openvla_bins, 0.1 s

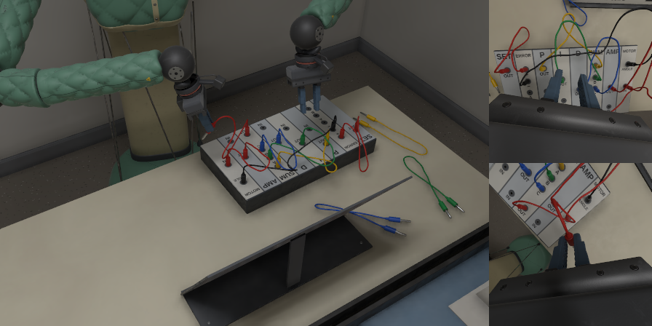R -96 -103 1419, 33 67 67, 6 69 -72, 13. L 181 -155 1460, 9 89 45, -95 21 -22, 29. Camera 1938, 0 -72 -70

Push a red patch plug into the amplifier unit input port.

135 118 137 128 150 131 1 128 128 128 128 128 128 67
